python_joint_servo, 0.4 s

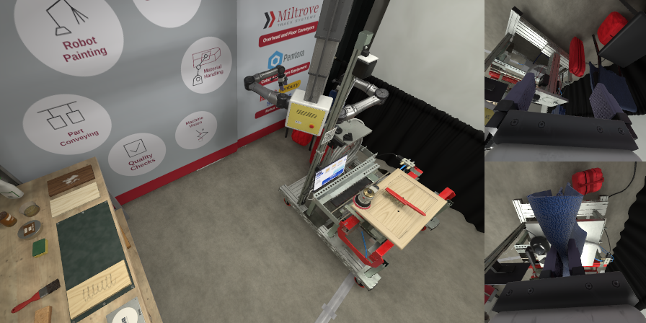R joints 108 47 -94 118 105 -93 5, 440 -191 223, 0 -1 -100, 91 -40 0, 13. L joints 88 74 -77 118 109 -86 -45, 421 325 189, 0 -35 -94, 100 0 0, 94. Torso joints 333. Base. Camera -1610 -134 1428, 60 26 -76, 41 -91 1
right.servo_j([1.885, 0.817, -1.633, 2.057, 1.840, -1.624, 0.085])
right.gripper.move(0.013)
left.servo_j([1.544, 1.300, -1.348, 2.066, 1.911, -1.501, -0.788])
left.gripper.move(0.094)
torso.move(0.333)
base.move(0.000, 0.000, 0.000)

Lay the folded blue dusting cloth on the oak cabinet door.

right.servo_j([1.886, 0.815, -1.634, 2.057, 1.841, -1.624, 0.094])
right.gripper.move(0.007)
left.servo_j([1.545, 1.303, -1.347, 2.068, 1.910, -1.501, -0.788])
base.move(0.084, -0.053, -0.209)
